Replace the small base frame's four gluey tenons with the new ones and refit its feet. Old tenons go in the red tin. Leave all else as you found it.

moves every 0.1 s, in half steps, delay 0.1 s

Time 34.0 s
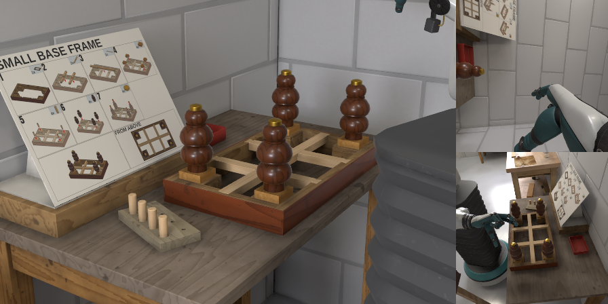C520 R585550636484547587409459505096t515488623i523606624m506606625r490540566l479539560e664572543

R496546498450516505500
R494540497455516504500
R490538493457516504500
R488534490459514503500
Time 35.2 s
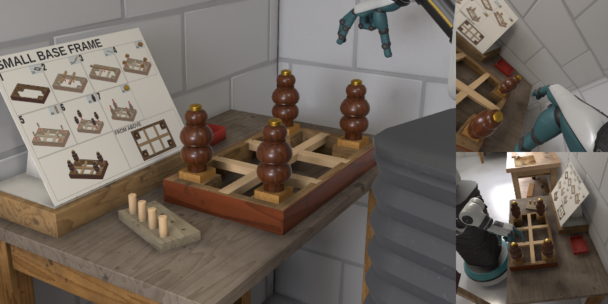C520 R578574628497598521421485559096t515488623i523606624m506606625r490540566l479539560e633577550

R482504478480506499500
R485500481483504499500
R488500481487504498500
R489498485490502498500
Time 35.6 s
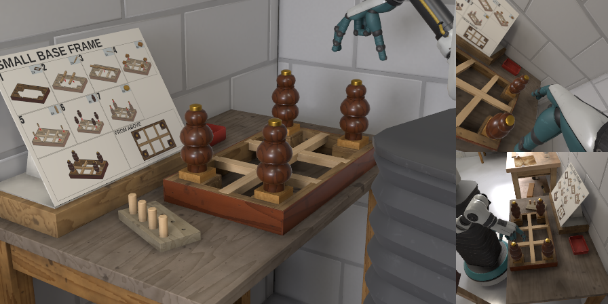C520 R575576624499600507424495564096t515488623i523606624m506606625r490540566l479539560e626576550

R492498488492502497500
R495496491494502500500
hold
R499496496500500500500
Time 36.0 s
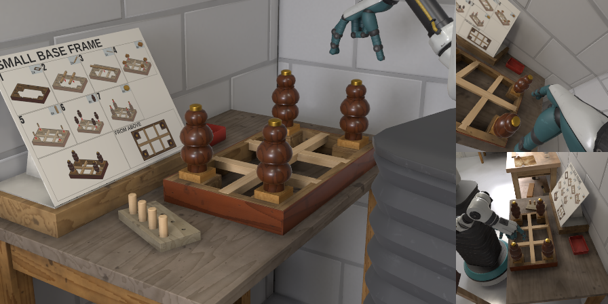C520 R573576621500600500425500566096t515488623i523606624m506606625r490540566l479539560e622575551

hold
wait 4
R500494494
R499492493
hold
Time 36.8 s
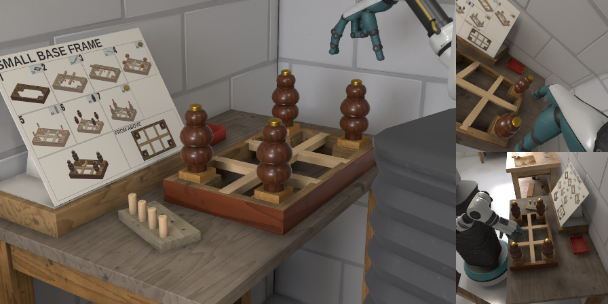C520 R573576621500600500425500566096t515488623i523606624m506606625r490540566l479539560e622575550

hold
hold
R500516497t500510501i500486501m500489500
R500534497499500499500t500512501i500485501m500488500
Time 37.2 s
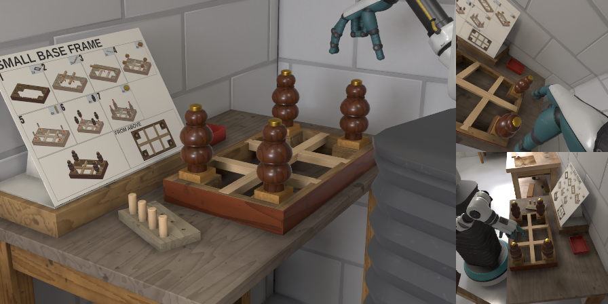C520 R573576621500600500425500566096t515488623i523605624m506606625r490540566l479539560e622575550

R500536497t500514501i500487500m500488500
R500528497t500512500i501490500m500488500
R500516497t500511500i501495500m500489500
Rt500505500i500495500m500495500
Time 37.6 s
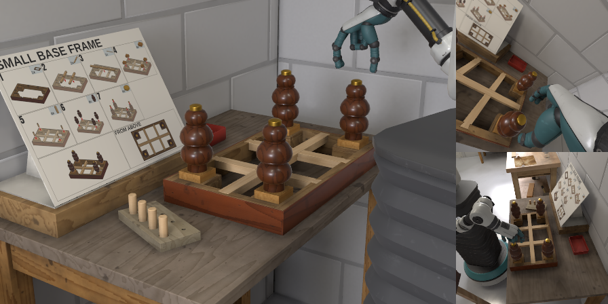C520 R573584621500600499425501566067t515505624i524586625m506589625r490540566l479539560e623578548

Rt500501500i500499500
Rt500511499i499493499m500495499r500500498l500501498
Rt500502500i500499500m500498500r500500499l500501500
Rt501512499i500494500m500493499r500500499l501500499
Rt500496500i500502500m500501500r500500501l501500501
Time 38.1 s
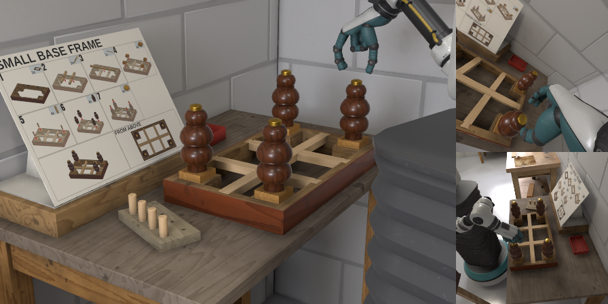C520 R573584621500600499425501566052t515515624i523580625m506582625r490540565l478539559e623578548

Ri500502500
hold
hold
hold
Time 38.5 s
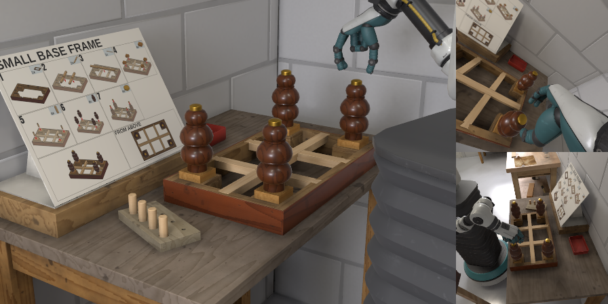C520 R573584621500600499425501566056t515512624i524582625m506583625r490540566l479539560e623578548

R499512496
R499530496
R500540497
R500538497
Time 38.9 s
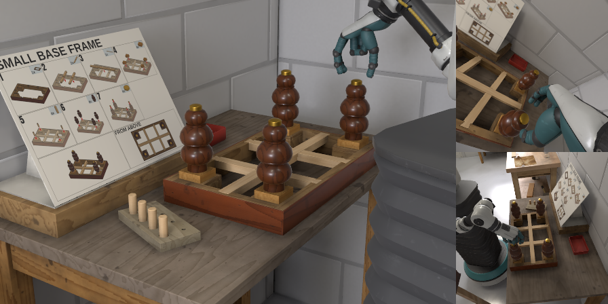C520 R573587621500600499425501566057t515511624i524582625m506583625r490540566l479539560e624580546

R500536497
R499528499t500501500
R500518497t500506500i500497500m500498500r500500499l500500499
R499506496t500502500i500498500m500497500r499500500l500499500
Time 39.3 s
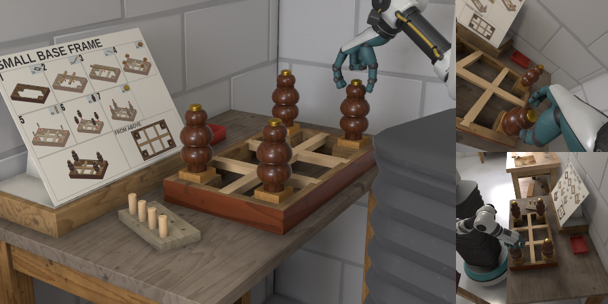C520 R573596621501600499425501566057t515511624i524582625m506583625r490540566l479539560e625582544

R499500496t500505500i500497500r500500499l500500499
Rt500499500i500499500r500500501l500500501
Ri500495500m500496500
Ri500495500m500496500
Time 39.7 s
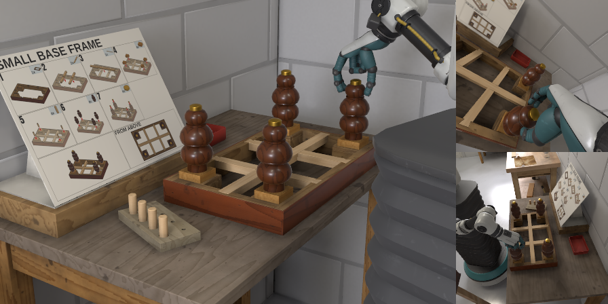C520 R573597621500600499425501566050t515515624i524580625m506580625r490540566l479539559e625583543

Ri500495500m500496500
Ri500495500m500496500l500500499
Ri500495500m500496500
Ri500495500m500496500
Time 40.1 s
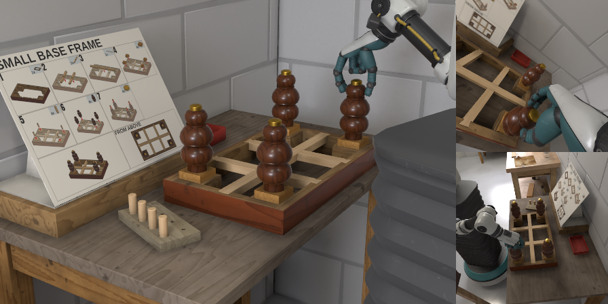C520 R573597621500600499425501566047t515513624i524573625m506575625r490540567l479539560e625583543

Ri500495500m500496500
Rt500501500i500501500m500496500
Rm500496500
Rt500502500i500498500m500501500
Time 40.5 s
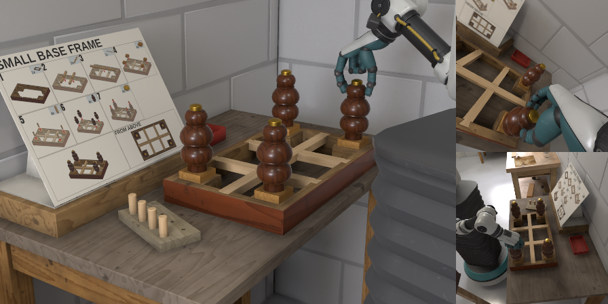C520 R573597621500600499425501566044t515512624i524571626m506570625r490540567l478539559e625583543

Rt500508499i500495499m500498499r500500499
Rt501514499i499492499m500495499r500500497l501500497
Rt501516498i499492498m500493498
R500492497i499492498r500500497
R500486497t501516498i499490498m500492498r500500497l501500498
R499476499r500500497l501500498
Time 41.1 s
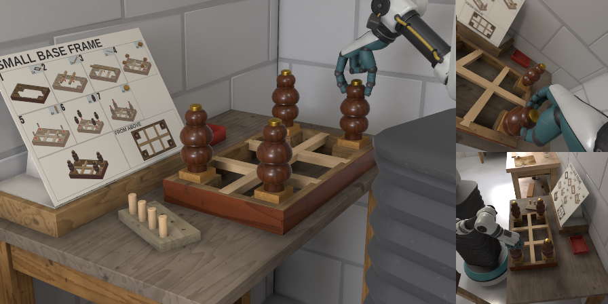C520 R573597621501600499425501566040t515514624i524569625m506570625r490540563l479539557e625583543

R499468499r500500497l500500498
R500462497r500500497l500500498
R500458497
R500462497r500501497l500501498
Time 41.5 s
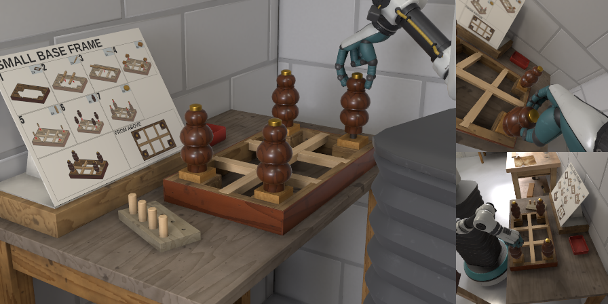C520 R573592621500600499425501566040t515514624i524569626m506569625r490540560l479539554e625581545

R500468497
hold
R500490497
Rr499501499l500501499
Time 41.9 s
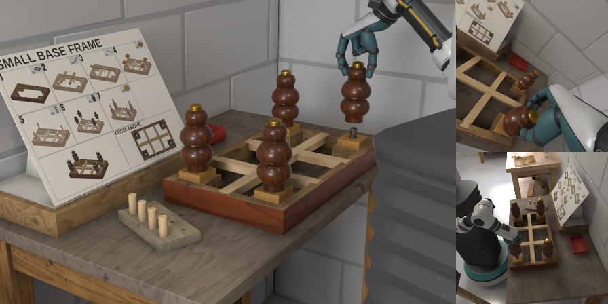C520 R573587621500600500425501566040t515514624i524569626m506569625r490541557l479540552e624579547

hold
R497494494500498500500
R487492482500494500500r500502499
R474490469500488500500
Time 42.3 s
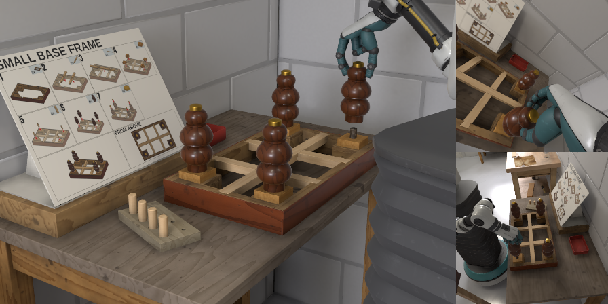C520 R573586620500600499424501565040t515514624i524569626m506569625r490542556l478541551e624579547

R461500455500482500500
R450514443500476500500
R443526433500472500500
R441532430500470500500
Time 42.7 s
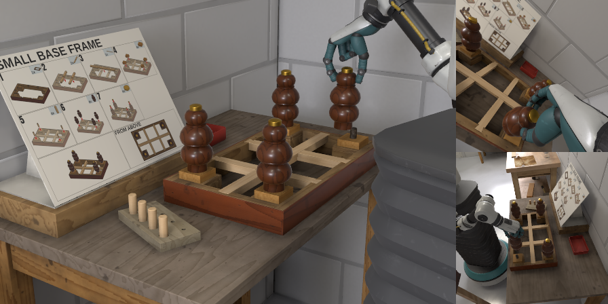C520 R564589611500600499415501553040t515514624i524569626m506569625r490543556l478541551e618582543

R439536428500470500500
R439540428500470500500
R442542431500472500500
R446546436500474500500
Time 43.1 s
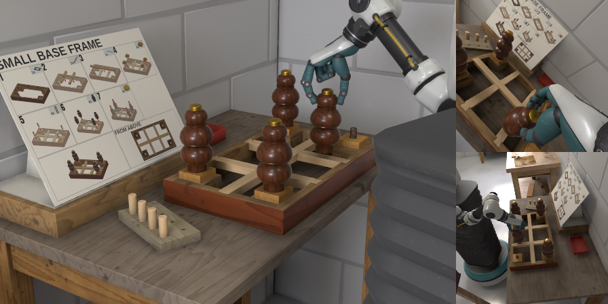C520 R551597596501600500406501533040t515514624i524569626m506569625r490543556l478541551e608588532

R455550449499478501500
R468550462500484500500
R484544480500492500500
R495534491t503517498m500493497l500501500
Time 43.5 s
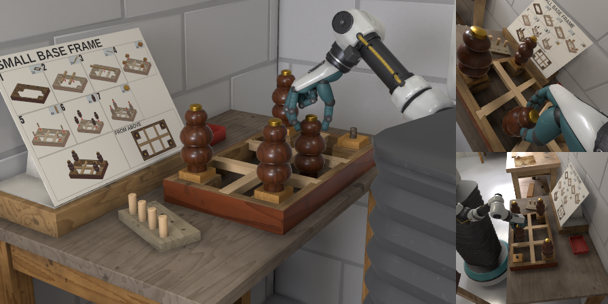C520 R542609586501600500402501520040t515514624i524569626m506569625r490543556l478541551e602591522

R500520497
R500508497501500501500
R500500497
hold
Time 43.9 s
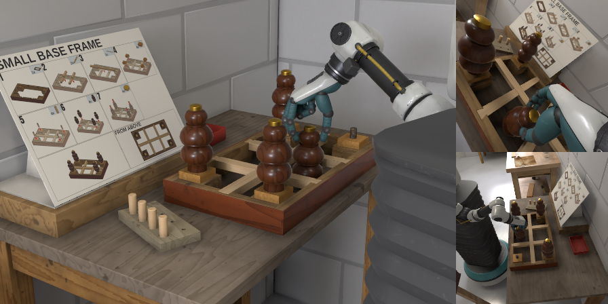C520 R542613586500600500402500519040t516514624i524569626m506569625r490543556l478542551e602592520

hold
R500500497t500513499i499493499m500495499
Rt500504500i500498500m500498500
Rt500499500i500501500m500501500
Rt501497500i500503500m500503500
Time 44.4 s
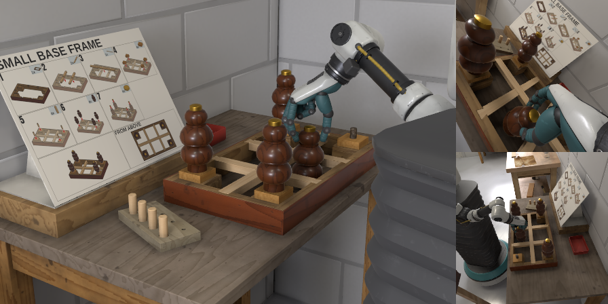C520 R542613586500600500402500519040t516514625i524569626m506569625r490543556l478542551e603592520

Rt501495500i500505500m500505500
Rt500492500i499514500m500514500r500498504l501498503
Rt499498500i499511499m500511500l500499503
Rt499502500m500506500r500498507l500499504
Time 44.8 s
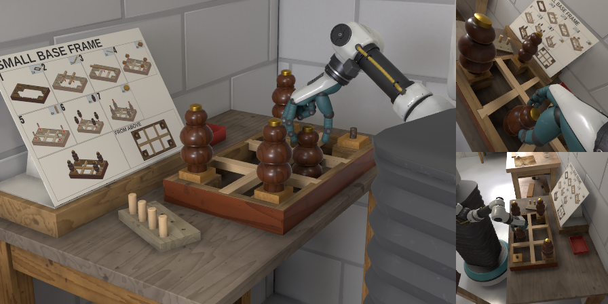C520 R542614586500600500402500519053t516508625i524576626m506577625r490543557l478542552e603592520

R499494499m500501500r500500504l500499502
R499482499r500500504l501498504
R500468497t499507500i500494500m500494500r500499504l501499505
R500456497t500512500i500488500m500488500r500499503
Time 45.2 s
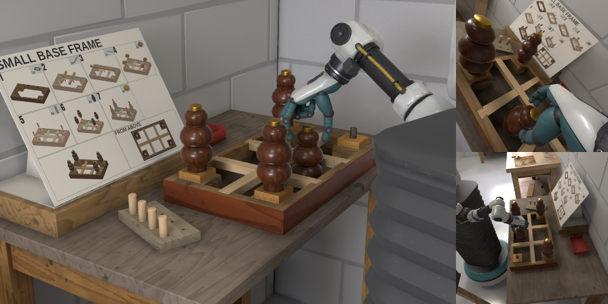C520 R542613586500600500402500519058t515510625i523583625m506583625r490541563l478540556e602592520

R503452500t500511500i500488500m500488500
R516456518500508500500t500502500i500499500m500499500
R534464537500518500500t500507499i500497500m500497499r500500498l500500498
R550482554500526500500t500500499i500499500m500499500r500501500l500500499
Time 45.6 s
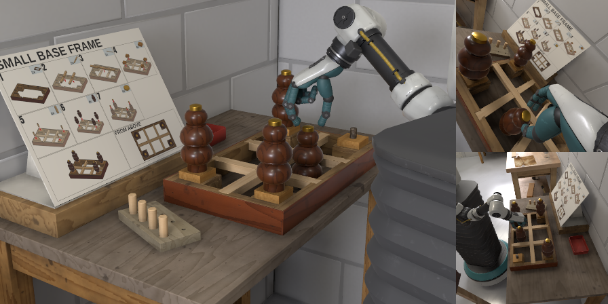C520 R544604588500600500402500521037t515520625i523572625m506572625r490540566l479539560e602590523

R560498565500530500500t500505499i500496500m500495499r500500499
R564510569500530500500t500499500i500501500m500501500r500500501l500500501
R565514571501532499500t500505500i500498500m500499500r499500500l501500500
R564518569501532499500t500498500i500501500m500501500r500500501l500500501
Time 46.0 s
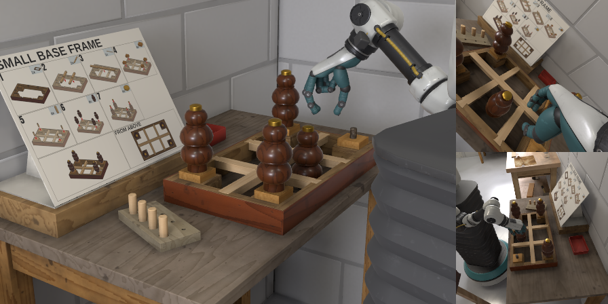C520 R556603601500600500409500541032t515524624i523570625m506570625r490540565l478539559e613589532

R560520565500530500500t500504500i500497500m500497500r500500499l501500500
R550522554500526500500t500499500i500499500m500500501r500500501
R544522544501520499500
R530522529503514500500i500501500m500501500
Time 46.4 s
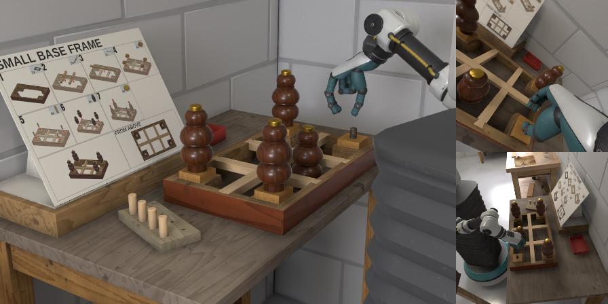C520 R568608616500600499420501560029t515526624i523569625m506569625r490540566l479539559e623587537

R518520516503510500500
R507510505
R501500499
hold
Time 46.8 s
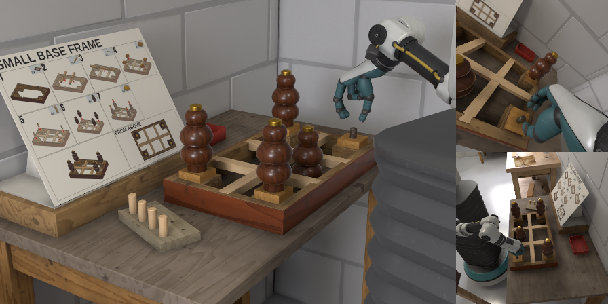C520 R573613621500600500425500566031t515524624i524570625m506570625r490540566l479539559e626587538

hold
R499496499
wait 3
R502512496
R503526494
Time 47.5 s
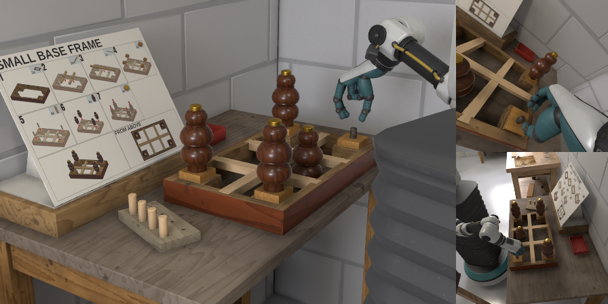C520 R573613621500600500425500566031t515524624i524570625m506570625r490540566l479539559e626587538

R503534494
R500532497500500500500
R500524497
R500514497
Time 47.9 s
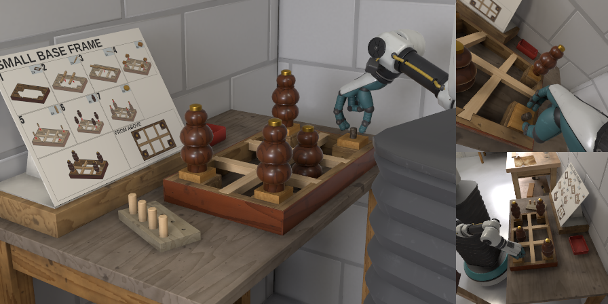C520 R573620620500600500425501566031t515524624i524570625m506570625r490540566l479539559e627588536

R500506497
hold
hold
Rt500504500i500496500m500495500
hold
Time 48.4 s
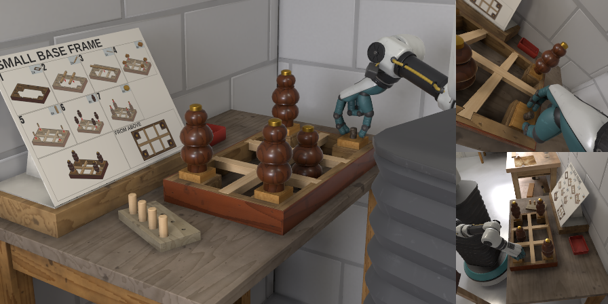C520 R573622620500600500425500566031t515524624i524570625m506570625r490540566l479539559e627588536

Ri500496500m500495500
Rt500503500i500495500m500495500
Rm500495500
Rt500503500i500495500m500495500
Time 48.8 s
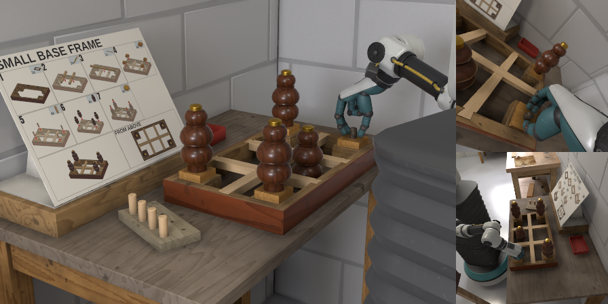C520 R573622620500600500425500566021t515528624i524565625m506564625r490540566l479539559e627588536

Rt500503500i500495500m500495500
Rt500503500i500495500m500495500
Rt500503500i500495500m500495500
Rt499499500i500495500m500495500
